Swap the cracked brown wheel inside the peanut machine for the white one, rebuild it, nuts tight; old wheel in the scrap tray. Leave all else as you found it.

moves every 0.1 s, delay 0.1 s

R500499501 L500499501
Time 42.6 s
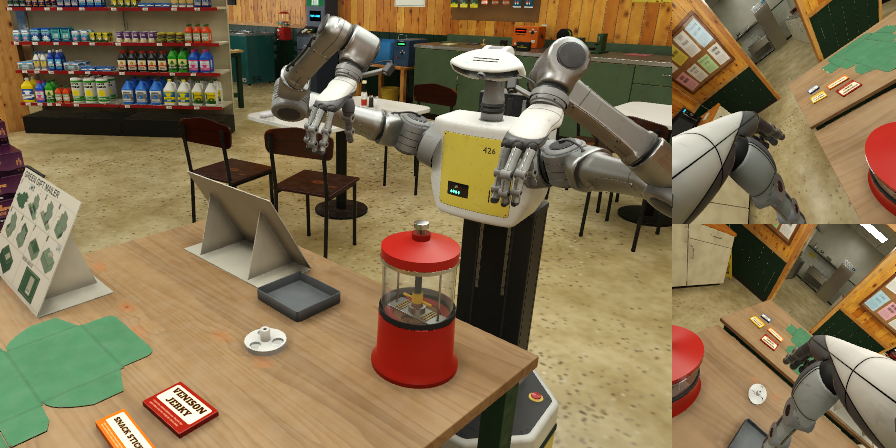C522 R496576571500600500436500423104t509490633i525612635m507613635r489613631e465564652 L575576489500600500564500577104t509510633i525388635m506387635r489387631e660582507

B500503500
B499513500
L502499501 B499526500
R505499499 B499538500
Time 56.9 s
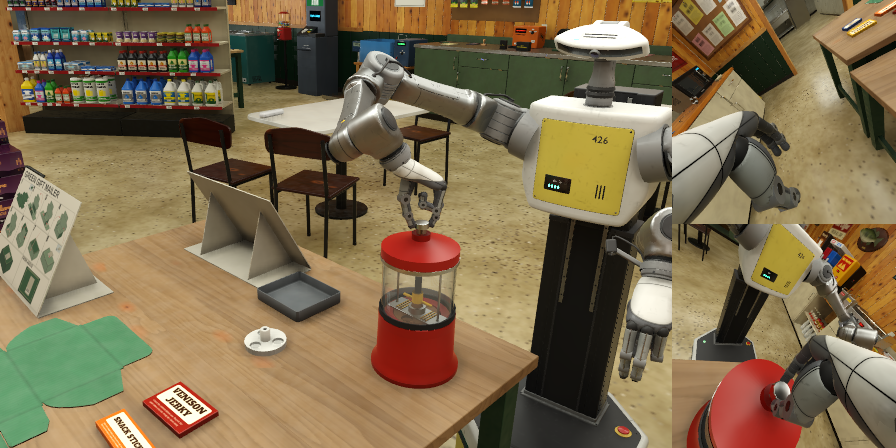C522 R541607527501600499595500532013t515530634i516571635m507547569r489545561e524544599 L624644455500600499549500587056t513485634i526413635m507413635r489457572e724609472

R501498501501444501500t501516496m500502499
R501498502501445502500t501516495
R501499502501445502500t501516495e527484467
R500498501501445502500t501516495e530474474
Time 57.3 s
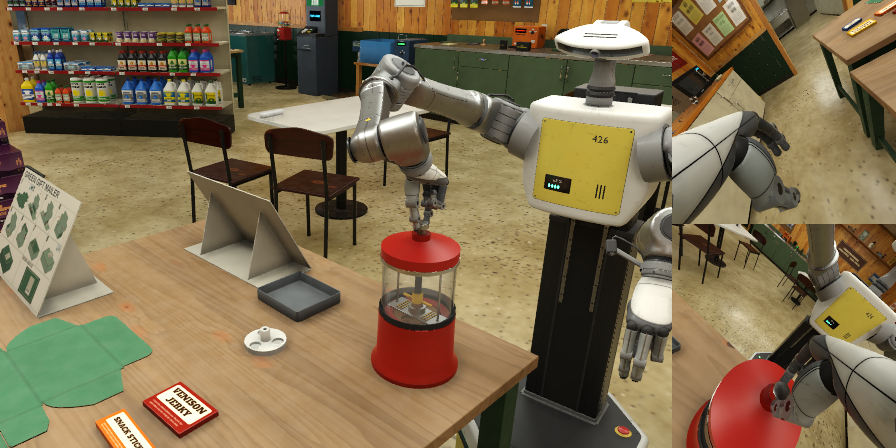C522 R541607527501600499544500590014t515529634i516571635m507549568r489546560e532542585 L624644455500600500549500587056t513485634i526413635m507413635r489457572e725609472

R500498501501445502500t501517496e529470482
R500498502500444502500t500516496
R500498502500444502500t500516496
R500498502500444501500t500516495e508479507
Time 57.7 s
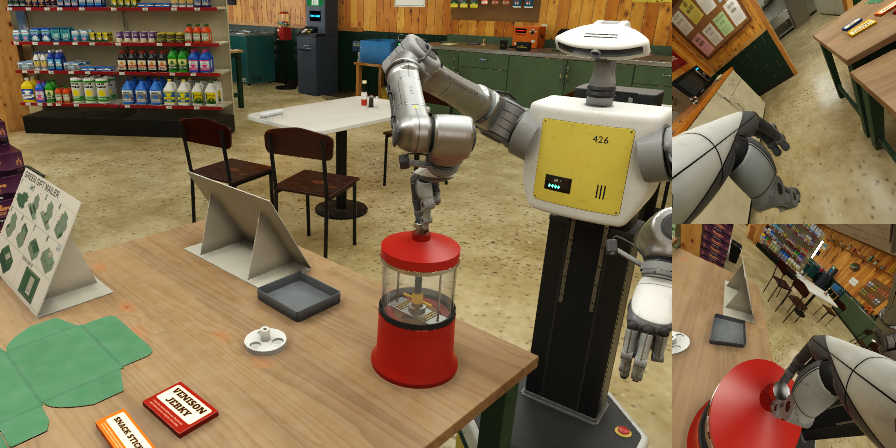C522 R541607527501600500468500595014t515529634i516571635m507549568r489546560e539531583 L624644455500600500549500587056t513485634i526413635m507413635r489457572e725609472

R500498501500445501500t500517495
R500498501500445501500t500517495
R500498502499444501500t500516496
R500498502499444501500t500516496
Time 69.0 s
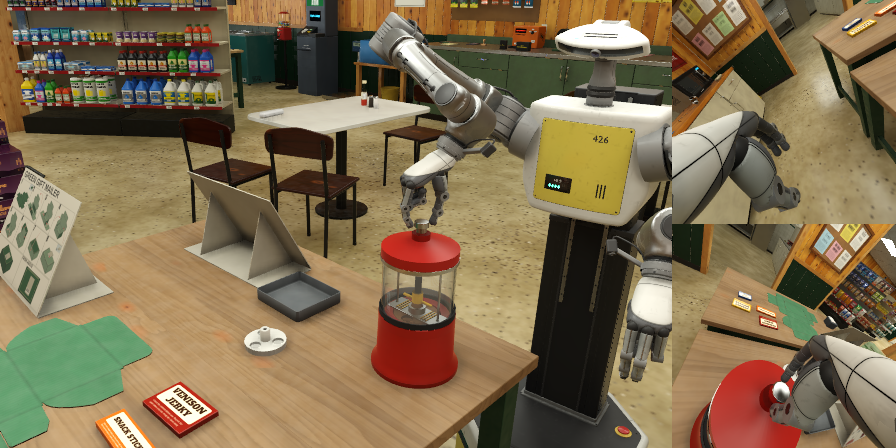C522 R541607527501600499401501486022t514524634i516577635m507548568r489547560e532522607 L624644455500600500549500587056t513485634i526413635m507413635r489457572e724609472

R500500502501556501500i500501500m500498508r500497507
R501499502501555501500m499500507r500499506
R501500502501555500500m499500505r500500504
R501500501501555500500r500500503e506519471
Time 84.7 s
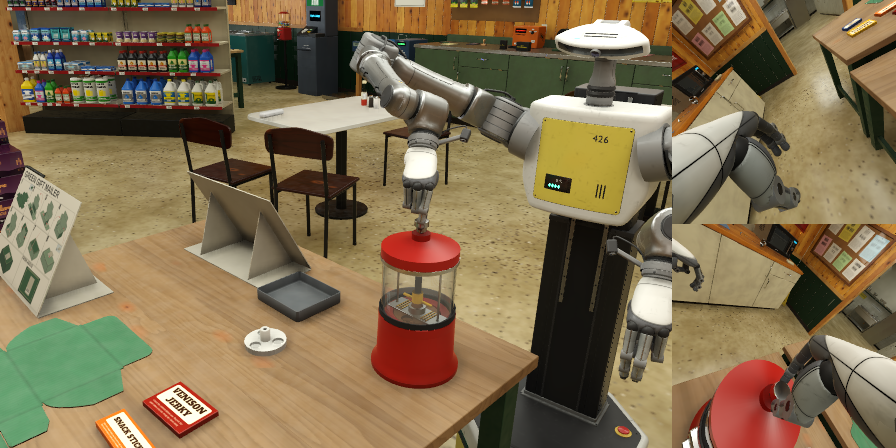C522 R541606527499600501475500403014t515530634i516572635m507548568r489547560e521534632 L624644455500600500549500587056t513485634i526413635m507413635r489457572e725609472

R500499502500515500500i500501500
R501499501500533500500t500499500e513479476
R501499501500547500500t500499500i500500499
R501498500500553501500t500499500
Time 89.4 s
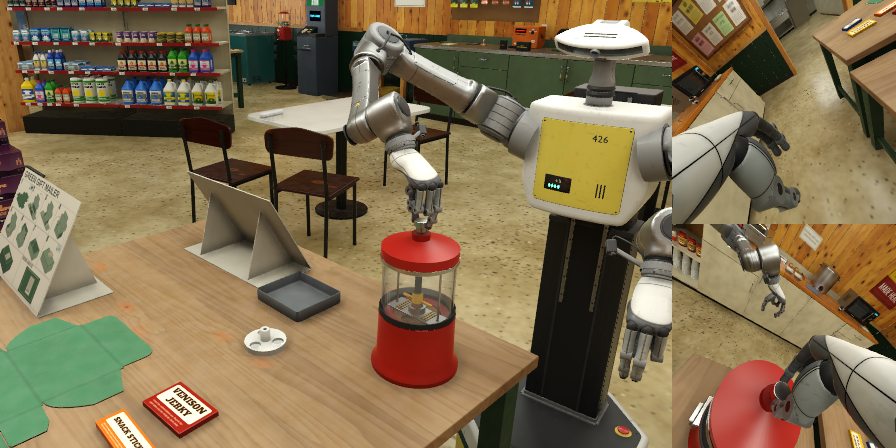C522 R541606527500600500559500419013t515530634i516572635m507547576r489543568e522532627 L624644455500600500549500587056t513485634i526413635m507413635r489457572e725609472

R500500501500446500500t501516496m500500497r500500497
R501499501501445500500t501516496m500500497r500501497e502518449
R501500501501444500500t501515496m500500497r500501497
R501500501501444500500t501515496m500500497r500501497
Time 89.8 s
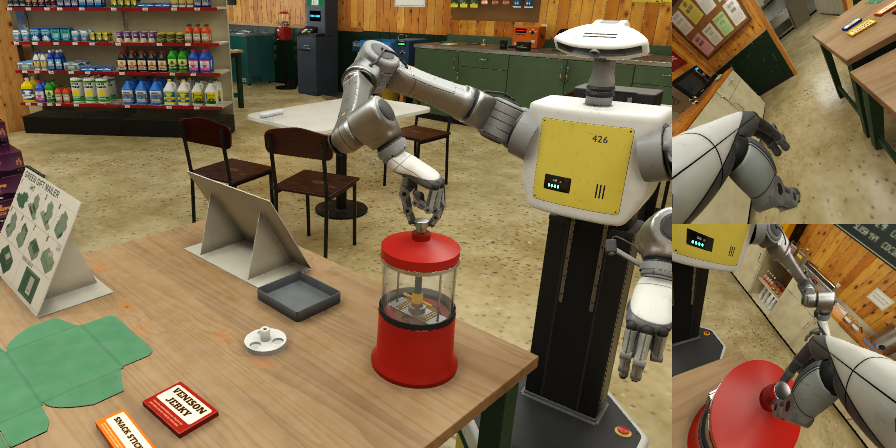C522 R541606528500600499598500482013t515530634i516572635m507547572r489544564e521540610 L624644455500600500549500587056t513485634i526413635m507413635r489457572e724609472

R501499501501445501500t501516496m500500497r500501498e516509446
R502500501501445501500t501516496m500501497r500501498
R502500501501445501500t501516496r500501499
R501499502501445501500t501516496m500501499r500502499e522498461
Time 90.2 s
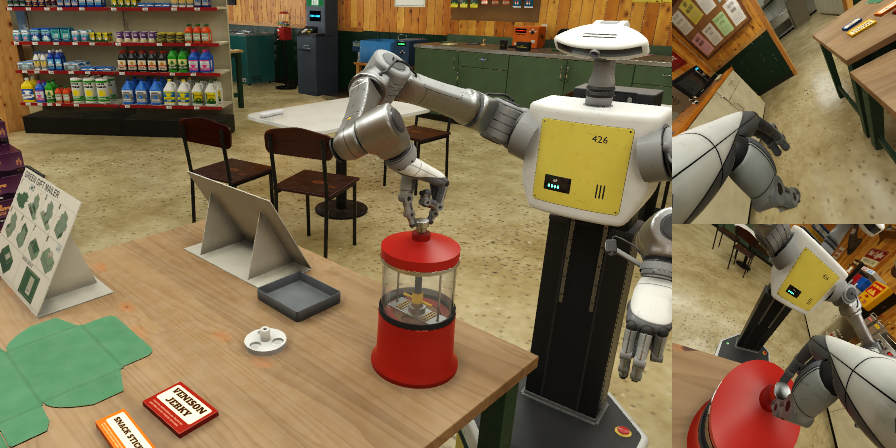C522 R541606527501600498587500548013t515530634i516571635m507547569r489545561e526542596 L624644455500600500549500587056t513485634i526413635m507413635r489457572e725609472

R501499501501445502500t501517495i502485496e525489467
R502499501501444502500t501517495e527481473
R502499502501444502500t501517495e527474481
R501499502501444502500t501516496e524471489
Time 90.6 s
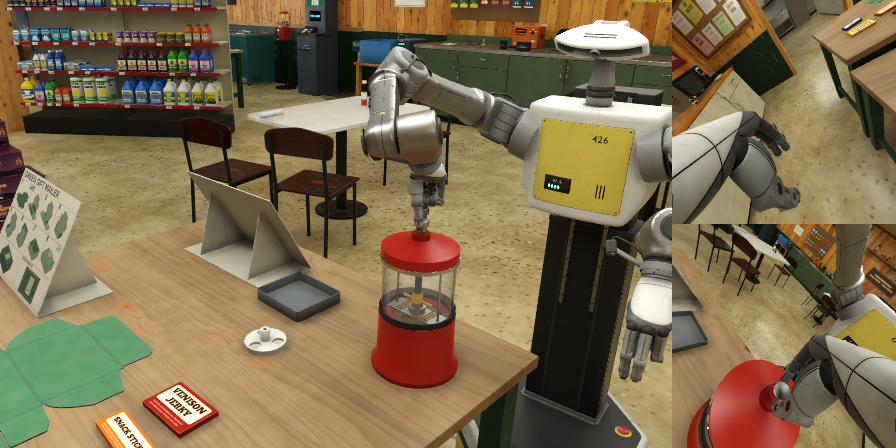C522 R541606527502600499518501598014t515530634i516571635m507548568r489547560e537535583 L624644455500600500549500587056t513485634i526413635m507413635r489457572e725609472

R501499502501445502500t501517496
R501499502500444501500t501517496
R500499502500444501500t501517496e505481513
R500500502500445501500t501516495
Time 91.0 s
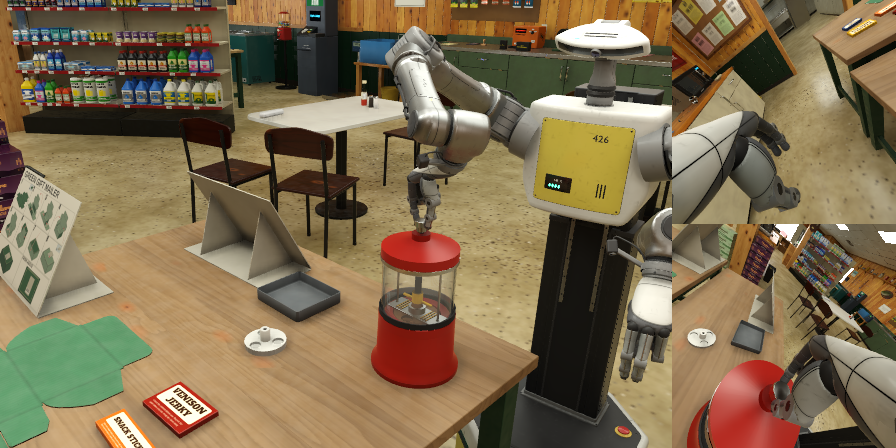C522 R541606527501600500443501582014t515530634i516571635m507548568r489547560e541526586 L624644455500600500549500587056t513485634i526413635m507413635r489457572e725609472

R501499502500445501500t501517495
R500500502499444500500t501517495
R500500502499444500500t501516496
R500499502499445500500t501516496
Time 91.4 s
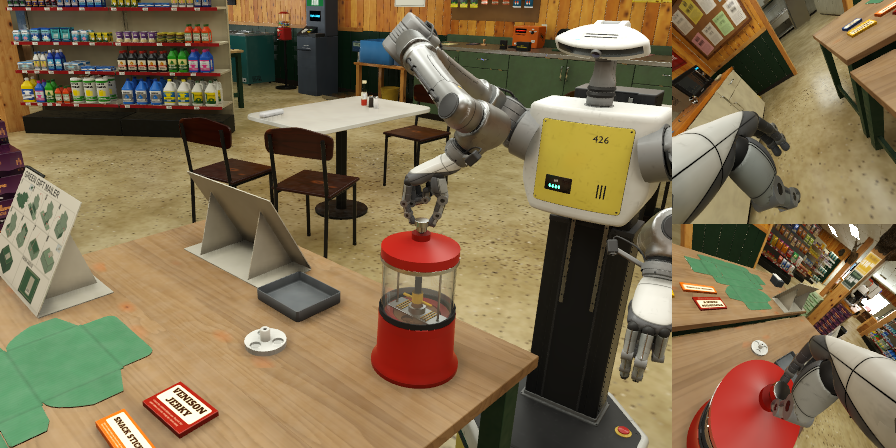C522 R541606527501600501402501518014t515530634i516572635m507548568r489547560e537521598 L624644455500600500549500587056t513485634i526413635m507413635r489457572e725609472

R500500502499444500500t501516496
R500500502499444500500t500516495
R500500502499444500500t501516495
R500500502499445499500t500516495e478521550
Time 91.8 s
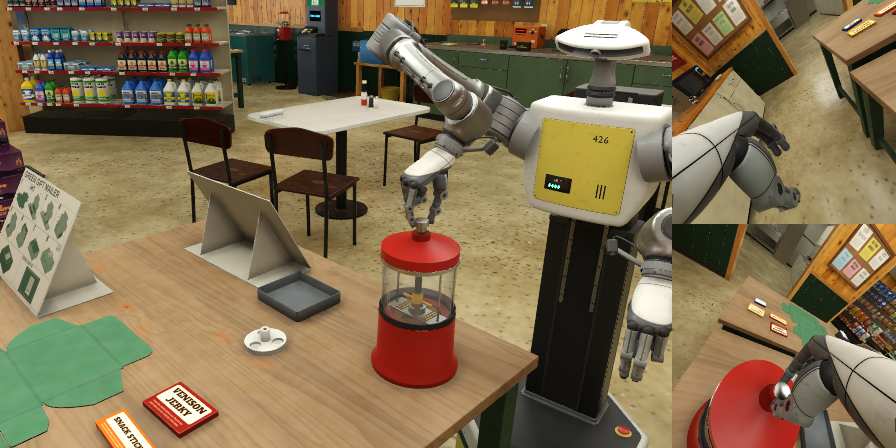C522 R541606527499600502418501443014t515530634i516572635m507548568r489547560e527525618 L624644455500600500549500587056t513485634i526413635m507413635r489457572e725609472

R500500502499446498500t500516496
R500500502498455499500t500516496
R500500502497474499500t500516496
R500500502t500516496
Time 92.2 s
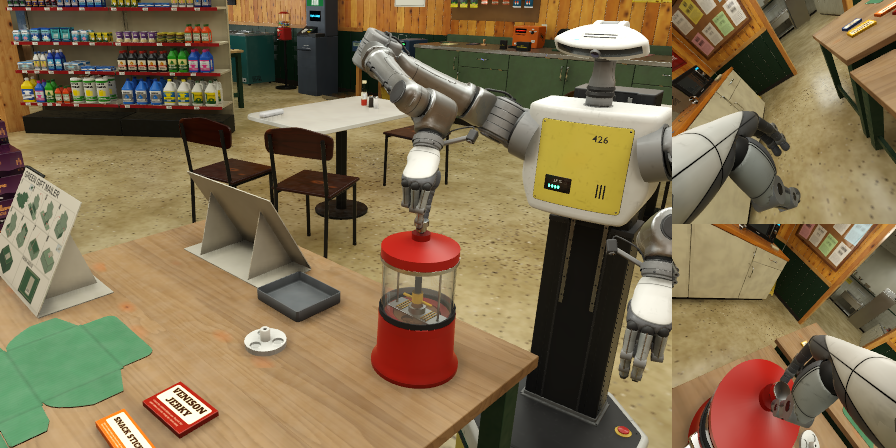C522 R541606527499600501472501404014t515530634i516572635m507548568r489547560e521534631 L624644455500600500549500587056t513485634i526413635m507413635r489457572e725609472

Rt500516495
Rt500516495
R500499501t500517495i503483495
R500496501500501500500t500517495
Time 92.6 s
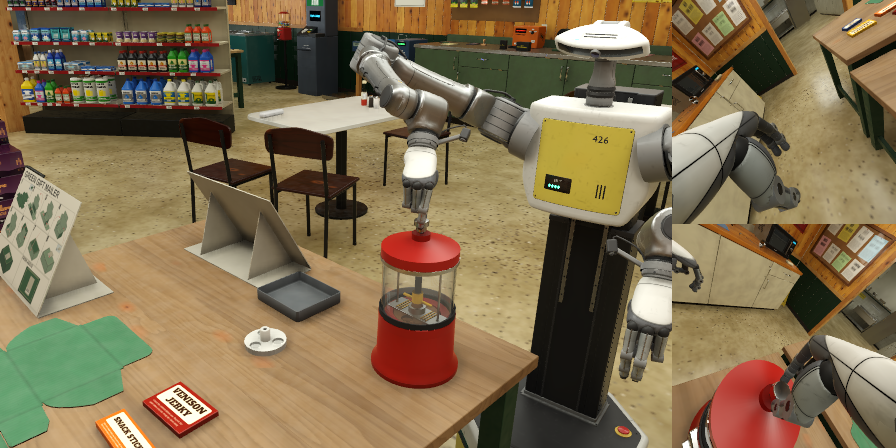C522 R541606527500600500474500403013t515530634i516572635m507548568r489547560e521534632 L624644455500600500549500587056t513485634i526413635m507413635r489457572e724609472

R500493501500504500500t500517495
R501490501500509500500t500517495
R502490501500512500500t500517495e506487493
R502491501500513500500t500517495
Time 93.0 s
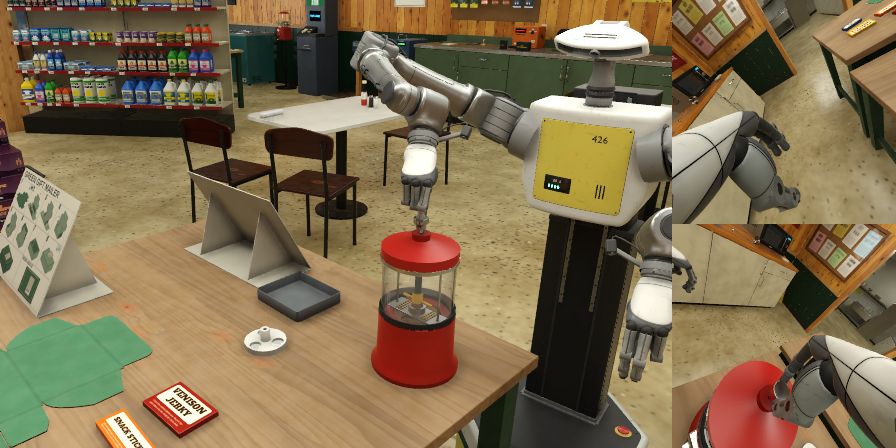C522 R541604527500600500466500406013t515530634i517572635m507548568r489547560e522531631 L623644455500600500549500587056t513485634i526413635m507413635r489457572e724609472

R496493500500512500500t500517495
R485496496500509500500t500517495
R471498492500506501500t500517495
R457499489500507501500t500517495
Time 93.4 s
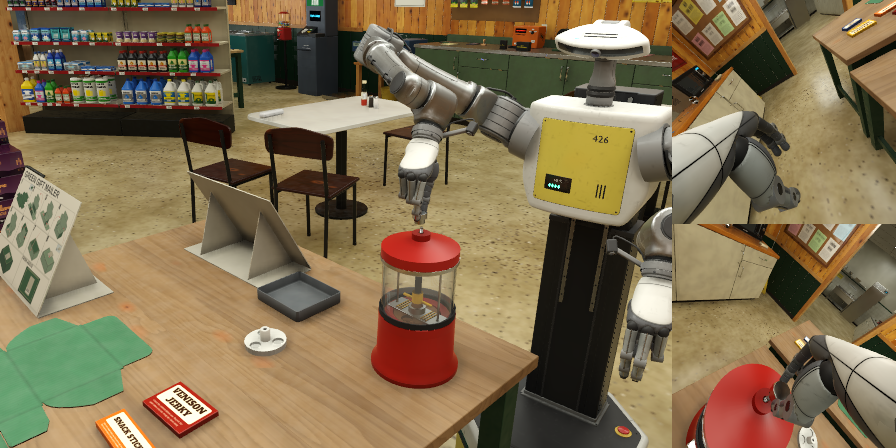C522 R537601526500600500453500412013t515530634i517572635m507548568r489547560e523530629 L624644455500600500549500587056t513485634i526413635m507413635r489457572e724609472

R449500487500508500500t500517495
R447501486499509500500t500517495e496510487
R447507486499510501500t500517495e496511484
R451518486499510501500t500517495e496514480
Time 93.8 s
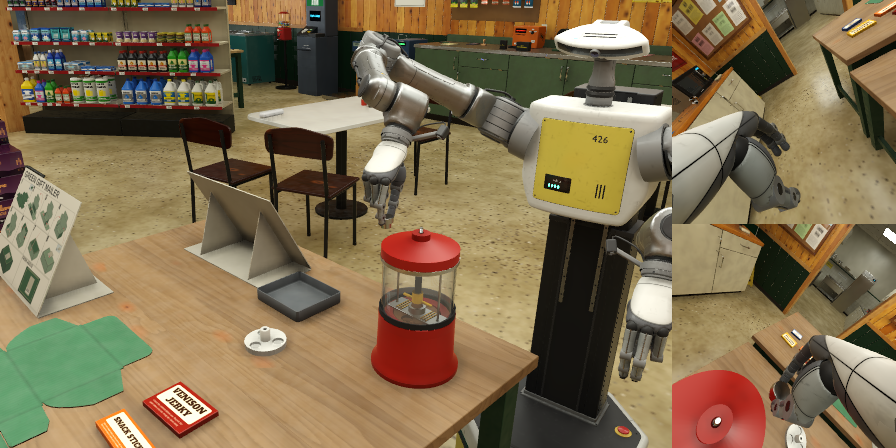C522 R516602520501600501443501418013t515530634i517572635m507548568r489547560e521534625 L623644455500600500549500587056t513485634i526413635m507413635r489457572e724609472

R456530488500510501500t500517495
R464541490499510501500t500517495
R470547493499510501500t501517495
R474550494499509501500t501517495
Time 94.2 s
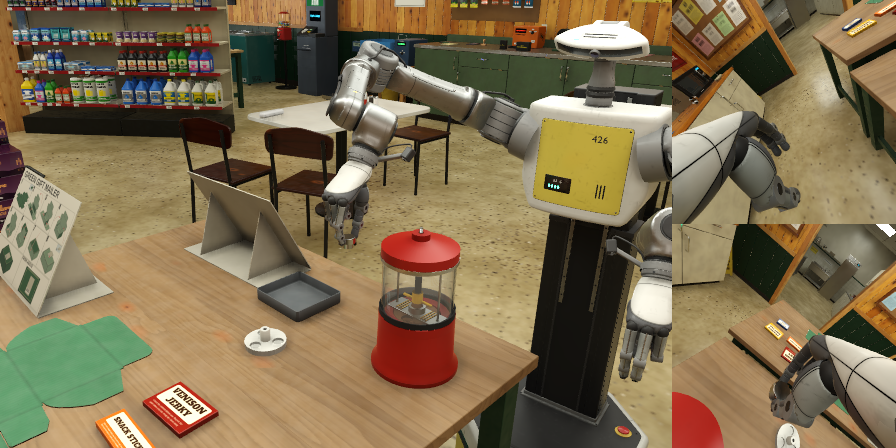C522 R500613516501600501433501426013t515530634i517572635m507548568r489547560e520540619 L624644455500600500549500587056t513485634i526413635m507413635r489457572e725609472

R476550494499509501500t501517495
R476550493499509501500t501517495
R475550494499509501500t501517495e499529472
R475551494500509501500t501517495
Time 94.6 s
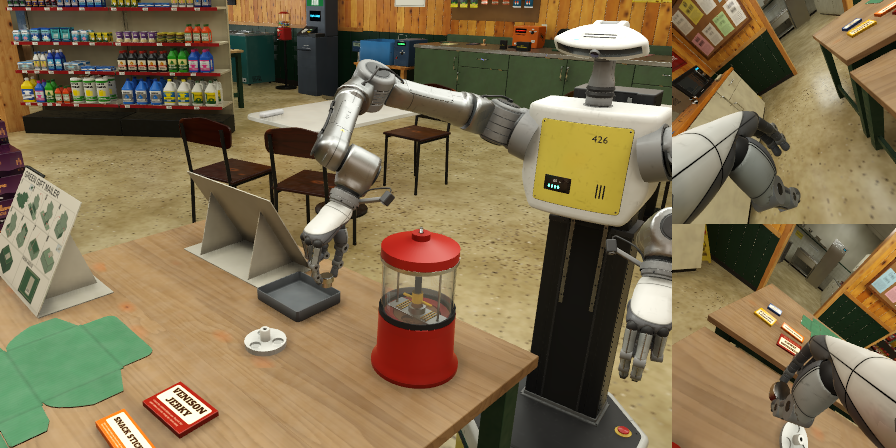C522 R490634513501600501424501435013t515530634i517572635m507548568r489547560e518551610 L624644455500600500549500587056t513485634i526413635m507413635r489457572e725609472

R475550493499509501500t501517495
R475551494499509501500t501517495
R475551494499510501500t501517495
R476551494500510502500t501517495
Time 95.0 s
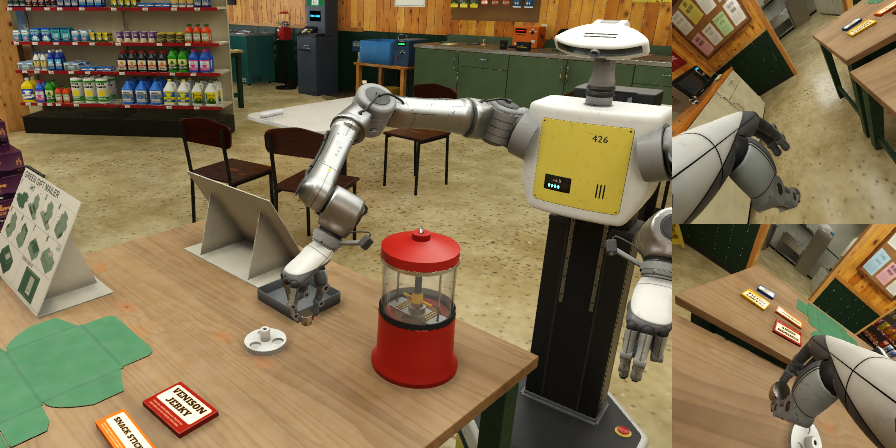C522 R477657509501600501415501447013t515530634i517572635m507548568r489547560e518569597 L624644455500600500549500587056t513485634i526413635m507413635r489457572e725609472

R478549494499508502500t501517495
R484546495499506501500t501517495
R490542498499504501500t501517495
R496536499t501517495
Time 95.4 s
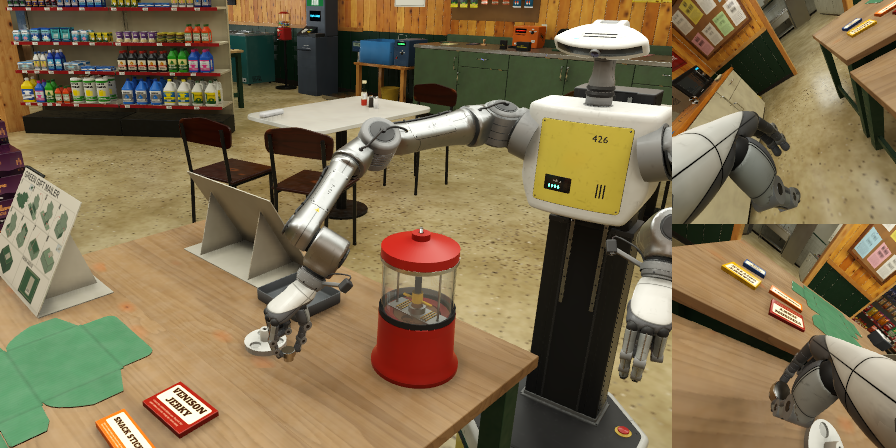C522 R469677507501600501410502456013t515530634i517572635m507548568r489547560e523587588 L624644455500600500549500587056t513485634i526413635m507413635r489457572e725609472

R499528500t501517495
R501518500t501517495
R501510501t501517495
Rt501517495
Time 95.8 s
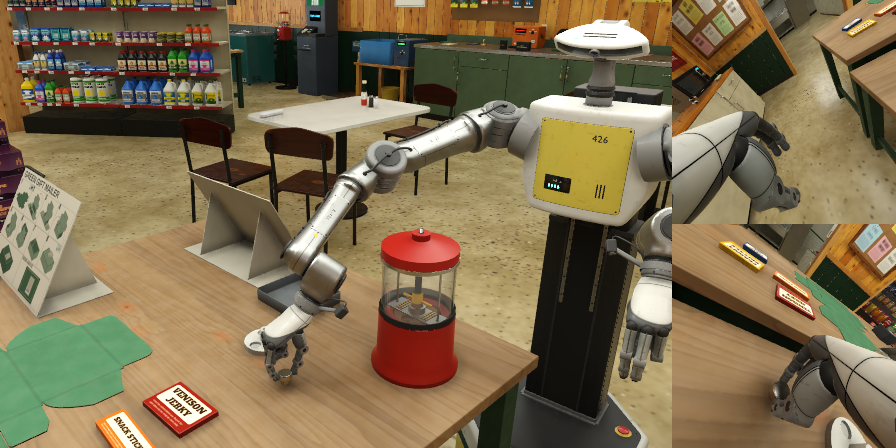C522 R468688506500600501410501457013t515530634i517572635m507548568r489547560e525595586 L624644455500600500549500587056t513485634i526413635m507413635r489457572e725609472

Rt501517495
Rt501517495 L500499501
Rt501517495
R502500502t501511497i501490497
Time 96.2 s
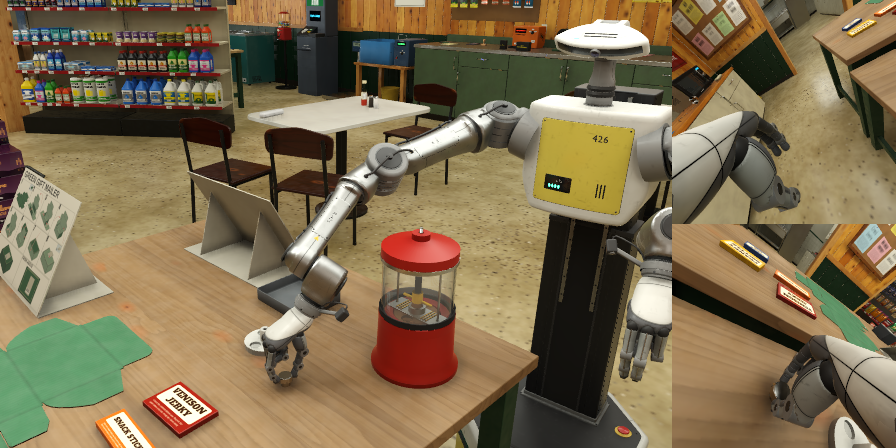C522 R468689506500600500410500457013t515530634i517572635m507548568r489547560e525595586 L624644455500600500549500587056t513485634i526413635m507413635r489457572e725609472

Rt500502500i500498500
Rt500499500i500501500
hold
Rt500499500
Rt500499500i500501500
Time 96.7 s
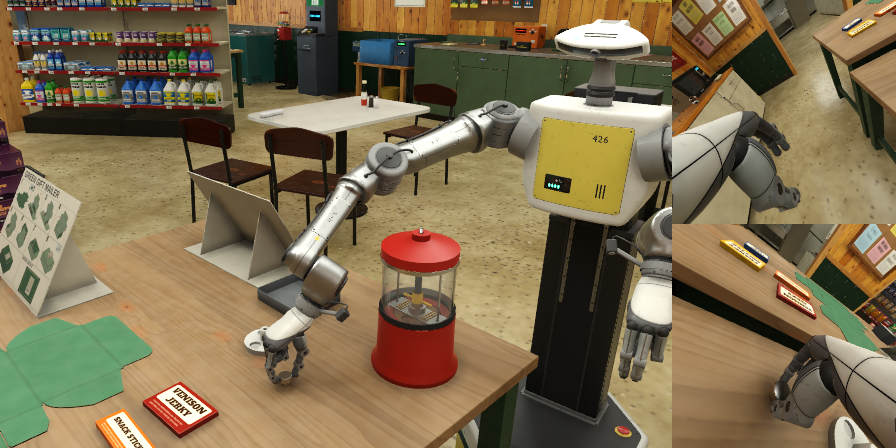C522 R468689506500600500410500457016t515529634i517574635m507548568r489547560e525595586 L624644455500600500549500587056t513485634i526413635m507413635r489457572e725609472

R501499501t499496500i500503500
Rt499492500i500507500m500499505r500498504
Rt499493500m500499506r500499505
Rm500500506r500499506
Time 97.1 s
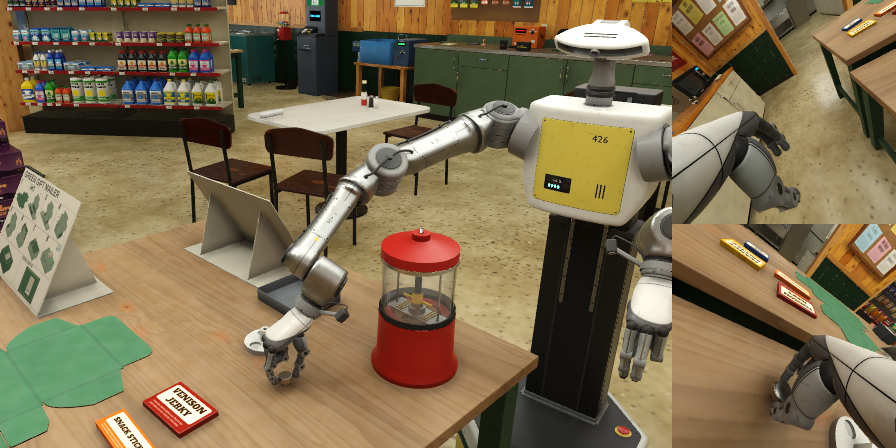C522 R468689506500600500410500457024t514523634i517579635m507547570r489546562e525596586 L624644455500600500549500587056t513485634i526413635m507413635r489457572e725609472

Rm500500507r500499506
Ri499500500m500500506r500499505
R501494502r500498504
R501484502m500500502
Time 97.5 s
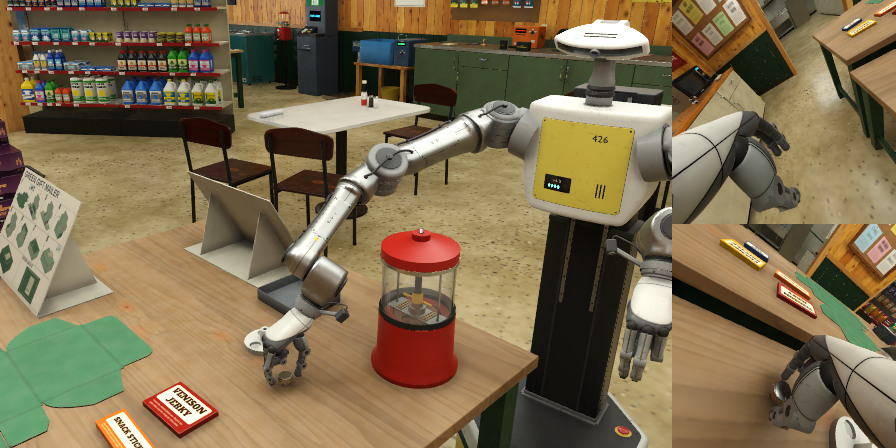C522 R468689506500600500410500457027t514521634i516581635m507547579r489545569e525595586 L624644455500600500549500587056t513485634i526413635m507413635r489457572e725609472

R501473501
R502463501r500500501
R501460502
R501467501
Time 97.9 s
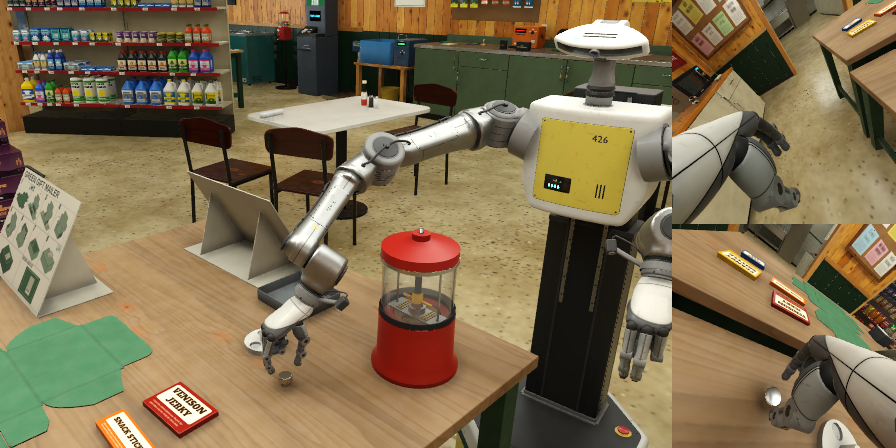C522 R468677506499600500410499457027t514521634i516581635m507547580r489543571e522584589 L624644455500600500549500587056t513485634i526413635m507413635r489457572e725609472

R502479501
R501490501
R501496501
hold
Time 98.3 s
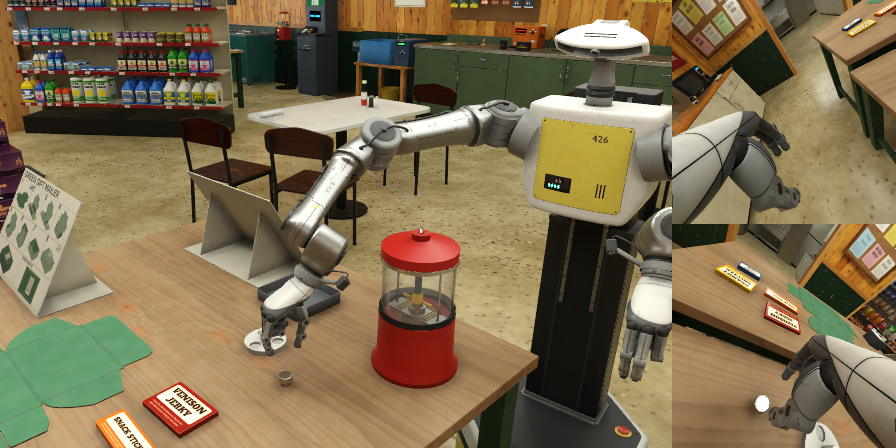C522 R468670506500600500410500457027t514521634i516581635m507547580r489544571e521581590 L624644455500600500549500587056t513485634i526413635m507413635r489457572e725609472

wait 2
Rt499495501i501507501m499500508
Rt497484502i504518502m498507529
Rt496475500i507526500m498534549
Rt496475498i507520499m500558545
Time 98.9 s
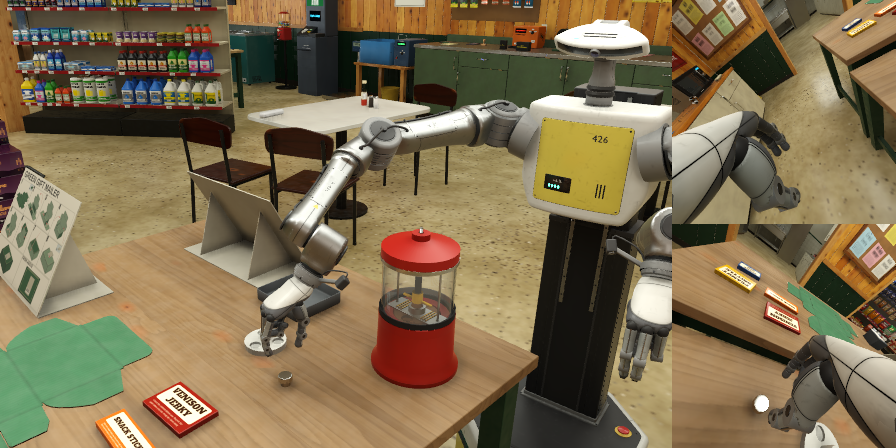C522 R468670506500600500410500457045t512510636i518594637m506549600r489544571e521581590 L624644455500600500549500587056t513485634i526413635m507413635r489457572e725609472

Ri506514498m501552525
Rm503535506
Rm501515500
hold
